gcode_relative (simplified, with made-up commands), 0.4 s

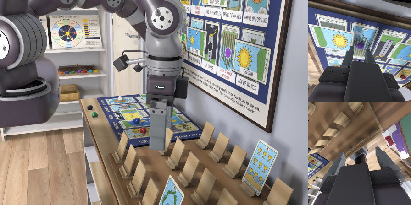R 324 -365 211, -1 0 -100, -49 -87 0, 94. L 550 287 47, -6 0 -100, -1 -100 0, 36. Base. Camera 109 -901 481, 33 88 -34, 94 -34 2

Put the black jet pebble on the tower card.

T1 G91 G1 X-0.6 Y-0.2 Z0.1
T2 G91 G1 X-99.1 Y14.3 Z19.9 A0.6 B2.4 C0.0 S42.0
